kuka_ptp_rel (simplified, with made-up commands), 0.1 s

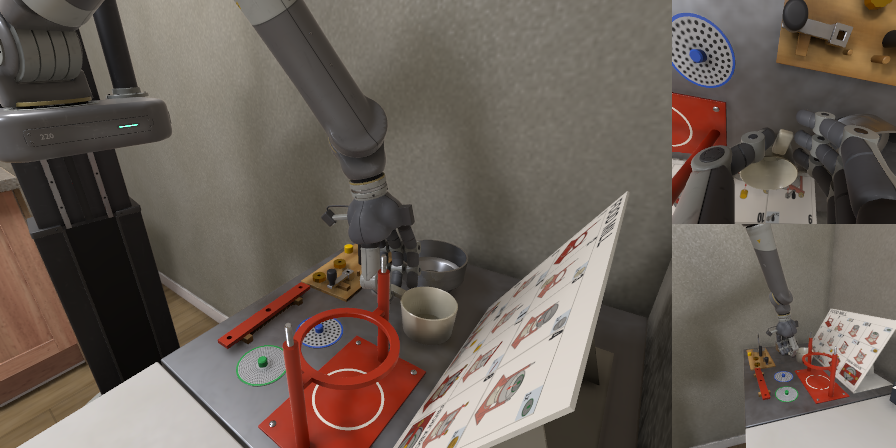R joints -21 60 16 92 -45 25 -51, 592 352 59, 17 11 -98, -32 95 5, 25, tips 0 -24 174, 30 24 177, 0 24 177, -30 24 177. Torso joints 898. Base. Camera 943 -73 426, -69 59 -41, 67 74 -5

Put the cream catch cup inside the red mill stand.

GRIP(28.4)
SET_thumb({thumb_x 0.0, thumb_y -5.6, thumb_z 2.0})
SET_index({index_x 0.0, index_y 2.1, index_z 1.1})
SET_middle({middle_x 0.0, middle_y 2.0, middle_z 1.1})
SET_ring({ring_x 0.0, ring_y 2.0, ring_z 1.1})
